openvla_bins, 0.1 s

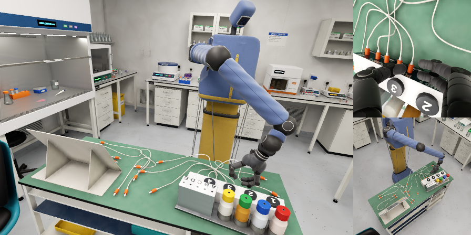R 311 317 954, -39 78 49, 89 46 -1, 25, tips 0 -24 159, 15 23 160, -15 23 160. Base. Camera 718, 6 -92 -38

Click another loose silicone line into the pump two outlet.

131 122 126 128 128 128 41 128 128 128 128 128 128 128 128 128 128 128 128
